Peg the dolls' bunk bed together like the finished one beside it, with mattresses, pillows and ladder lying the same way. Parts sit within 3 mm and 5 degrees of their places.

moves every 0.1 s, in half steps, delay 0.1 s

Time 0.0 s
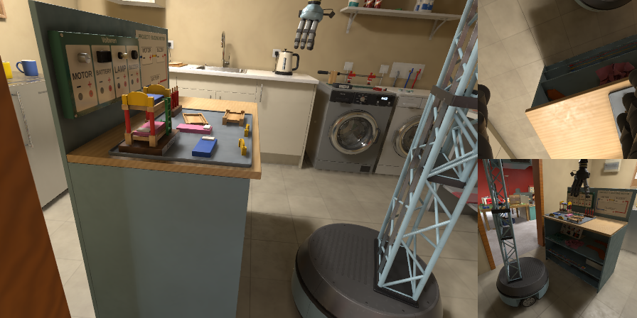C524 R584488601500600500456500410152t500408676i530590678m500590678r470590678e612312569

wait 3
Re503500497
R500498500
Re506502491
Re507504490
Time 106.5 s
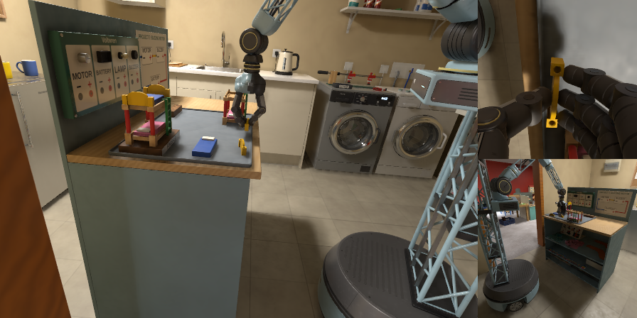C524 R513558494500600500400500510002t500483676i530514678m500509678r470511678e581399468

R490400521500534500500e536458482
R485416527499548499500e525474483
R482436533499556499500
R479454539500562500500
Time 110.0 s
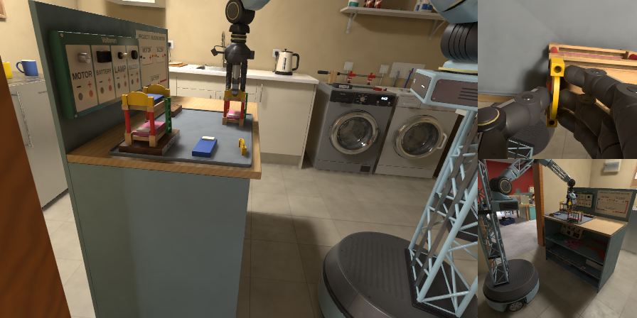C524 R500537521500600504500496600006t500481676i530515679m500510678r470513678e576405459

R500474500t500491500i500509500m500514500r500511500
R501452496t500489500i500511500m500515500r500512500
R504432476500498500500t500489500i500511500m500514500r500512500
R506430450t500488500i500511500m500512500r500512500
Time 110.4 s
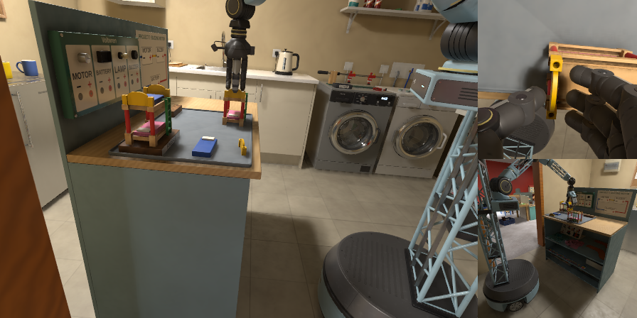C524 R500531520500600504500496600027t500473676i530524679m500523678r470523678e578402458

R509458419500496500500t500488500i500511500m500512500r500512500
R511496397499494499500t500488500i500511500m500511500r500511500e526480442
R512522389499494499500t500488500i500512500m500511500r500511500e519492440
R512532389497494500500t500488500i500512500m500511500r500511500e517496445
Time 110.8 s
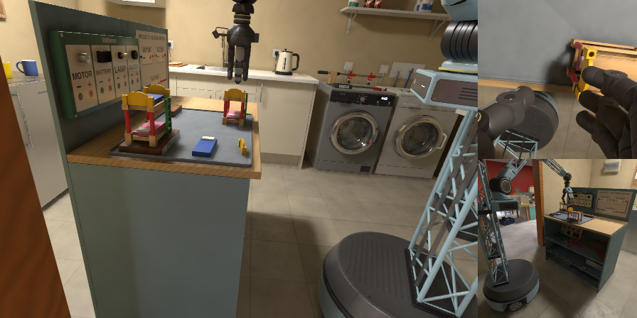C524 R502523501500600504496496600058t500458676i530539679m500539678r470539678e587394445

R514536391497494500500t500487500i500512500m500512500r500512500e513498449
R514540394499494499500t500487499i500511499m500512499r500512499
R512542392499494499500t500487499i500511499m500512499r500512499
R511544394499494501500t500488500i500511500m500512500r500511500
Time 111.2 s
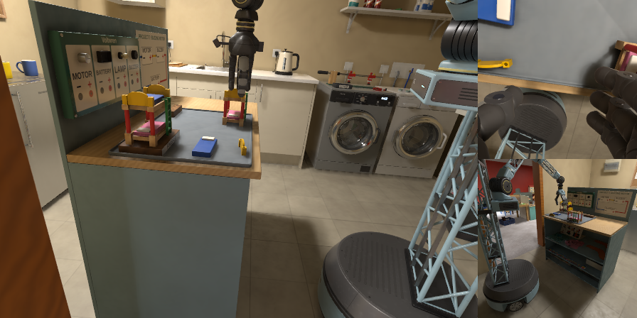C524 R505530481500600503493497600083t500445676i530552679m500551678r470551678e589394437

R513548398499494501500t500488500i500512500m500511500r500511500
R513554401497496500500t500488500i500512500m500511500r500511500
R511564414497496500500t500486500i500511500m500511500r500511500
R509568433t500488500i500511500m500511500r500512500
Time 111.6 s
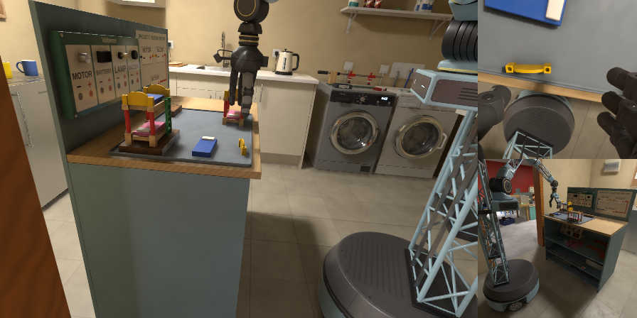C524 R508543455500600502488498599115t500429676i530568678m500567678r470567678e590398425

R505556460t500491500m500508500e485530478
R503540483499498501500t500496500e487524487
R500518494t500499500e493510499
Rt500501500
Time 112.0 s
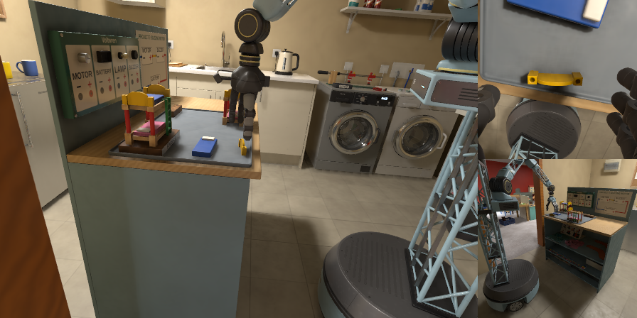C524 R509553448500600502487498599134t500419676i530577678m500576678r470577678e587403421

hold
R501500501
R501504501t500502500i500499500m500499500r500499500
R501518501t500506500i500496500m500495500r500495500
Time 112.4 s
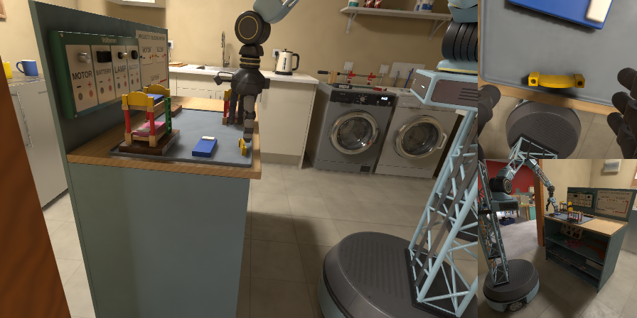C524 R509554448499600501487499599133t500420676i530577678m500577678r470577678e587403422

R501534501500500497500t500509500i500492500m500492500r500492500
R501546501t500510500i500490500m500490500r500490500
R501548501500500500500t500508500i500489500m500489500r500489500
R503540500t500506500i500489500m500489500r500489500
